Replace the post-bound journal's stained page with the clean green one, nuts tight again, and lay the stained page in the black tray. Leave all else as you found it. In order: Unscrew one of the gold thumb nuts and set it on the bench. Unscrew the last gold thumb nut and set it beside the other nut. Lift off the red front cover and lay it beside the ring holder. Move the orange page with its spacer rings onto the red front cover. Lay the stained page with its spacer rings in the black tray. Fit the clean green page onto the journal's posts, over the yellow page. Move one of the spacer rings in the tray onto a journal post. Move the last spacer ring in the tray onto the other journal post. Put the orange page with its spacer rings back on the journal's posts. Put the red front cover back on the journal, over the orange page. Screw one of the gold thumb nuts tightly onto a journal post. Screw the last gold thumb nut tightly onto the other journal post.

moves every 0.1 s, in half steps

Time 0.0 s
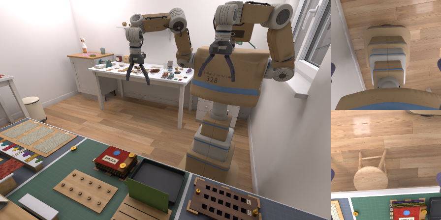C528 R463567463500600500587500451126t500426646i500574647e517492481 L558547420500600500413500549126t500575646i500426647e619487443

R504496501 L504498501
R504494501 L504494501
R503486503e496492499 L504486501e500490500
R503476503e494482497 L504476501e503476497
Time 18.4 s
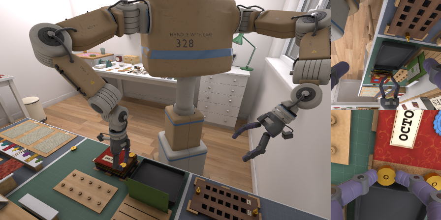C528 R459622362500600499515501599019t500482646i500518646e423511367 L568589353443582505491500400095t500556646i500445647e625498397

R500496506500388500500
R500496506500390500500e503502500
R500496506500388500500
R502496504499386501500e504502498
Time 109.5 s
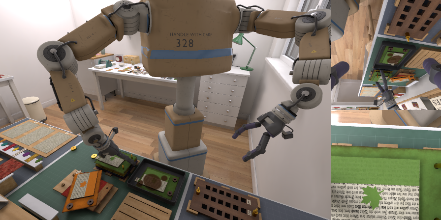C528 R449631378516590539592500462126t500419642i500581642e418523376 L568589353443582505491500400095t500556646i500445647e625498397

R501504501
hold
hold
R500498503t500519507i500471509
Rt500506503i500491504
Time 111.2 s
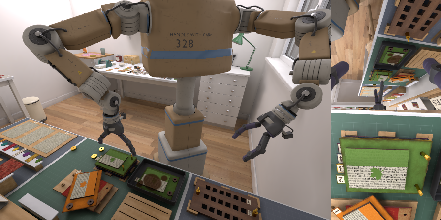C528 R450616378500600500592500461126t500411637i500588638e406512384 L568589353443582505491500400095t500556646i500445647e624498397

hold
hold
R514496494500494500500t500512508i500488508
R529496483500486500500
R549498471500478500500t500512508i500487508
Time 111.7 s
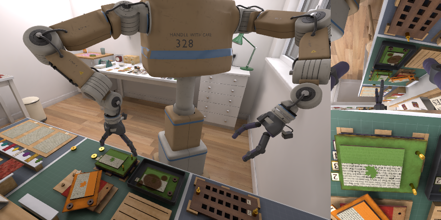C528 R452616376500600500594500465126t500419642i500582642e408514382 L568589353443582505491500400095t500556646i500445647e625498397

R562498462500472500500t500510504i500487504
R569496458500470500500t500509502i500487502
R569496458499470501500i500488501
R568498459499470501500t500504500i500488500
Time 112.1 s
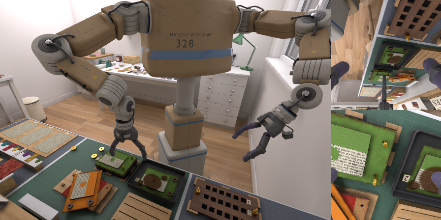C528 R466616367500600500599500487119t500430647i500566647e421518372 L568589353443582505491500400095t500556646i500445647e625498397

R569496458500468500500t500505500i500489500
R569496458500468500500t500509500i500489500
R569496458500470500500t500509500i500489500e572500464
R569496458500470500500t500509500i500489500
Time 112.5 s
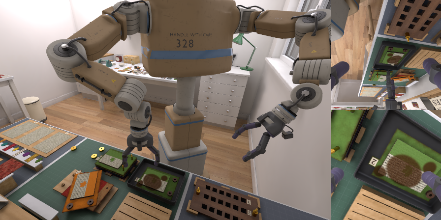C528 R480616358500600500600500508100t500438647i500554647e435520363 L568589353443582505491500400095t500556646i500445647e625498397

R569498458499470499500t500508500i500489500
R569510458499468499500t500507500i500488500
R566522458499470501500t500508499i500488500
R565532460497472500500t500508500i500488500
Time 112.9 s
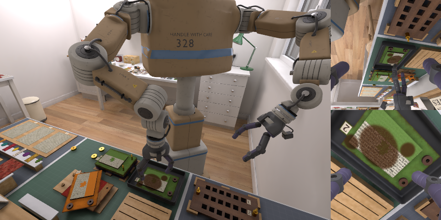C528 R494618348500600501595500531077t500447647i500541647e452522359 L568589353443582505491500400095t500556646i500445647e625498397

R561536464499474499500t500509500i500488500
R540526477499484499500t500509500i500488500
R522512488499492499500t500509500i500488500
R507504496t500511500i500489500
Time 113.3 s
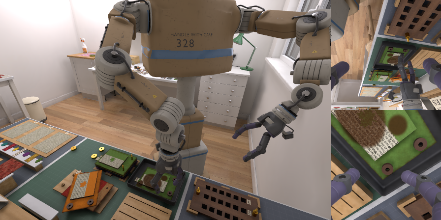C528 R506625340500600501589500546050t500460646i500526647e465524359 L568589353443582505491500400095t500556646i500445647e625498397

Rt500512500i500494500
Rt500512500i500496500
Rt500513500
Rt500503499i500494498
